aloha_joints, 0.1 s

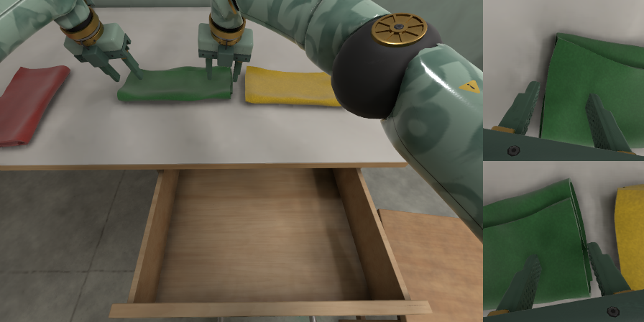R joints 114 -14 -105 25 -101 83 -167, 734 47 840, 28 14 -95, 5 -99 -13, 53. L joints 100 37 -68 65 106 -99 55, 732 286 843, 30 -13 -95, -3 -99 12, 53. Torso joints 145. Base. Head 0 54. Camera 234 0 1164, 58 0 -81, 0 -100 0
[1.743, 0.643, -1.187, 1.132, 1.849, -1.735, 0.960, 0.48, 1.994, -0.246, -1.831, 0.435, -1.759, 1.448, -2.914, 0.48, 0.145, 0.000, 0.000, 0.000, -0.001, 0.948]

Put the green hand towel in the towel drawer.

[1.707, 0.653, -1.172, 1.136, 1.845, -1.693, 0.928, 0.48, 1.963, -0.235, -1.817, 0.429, -1.749, 1.407, -2.922, 0.48, 0.145, 0.000, 0.000, 0.000, -0.001, 0.950]
